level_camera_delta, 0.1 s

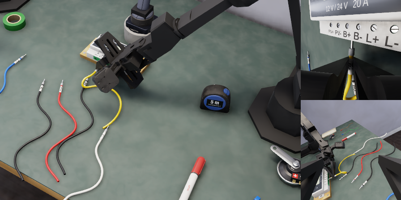R -369 706 934, 74 28 -61, -67 32 -67, 66. L -106 921 912, -61 70 37, 59 71 -37, 4. Camera 948, 2 75 66, 100 -3 0

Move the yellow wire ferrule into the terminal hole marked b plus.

R500500500500500500500 L500500501500500500496
